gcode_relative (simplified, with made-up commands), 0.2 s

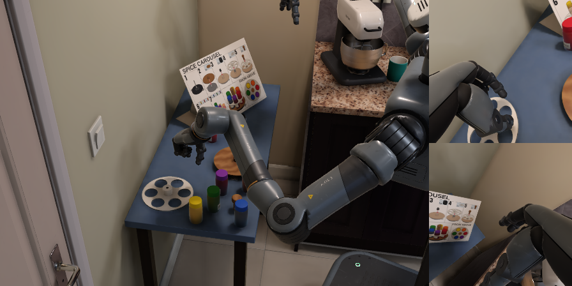R 531 -221 423, 0 0 -100, 64 -76 0, 96, tips 17 -13 122, 29 106 123, 6 107 125, -18 107 121. L 635 223 103, -1 -6 -100, -99 15 0, 17, tips 17 -23 123, 26 -70 125, 6 -43 75, -13 -40 67. Camera -61 1255 1059, 41 -69 -59, -86 -51 -1

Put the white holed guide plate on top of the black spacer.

T2 G91 G1 X19.6 Y38.3 Z-18.1 A1.7 B-0.2 C-2.3 S17.4
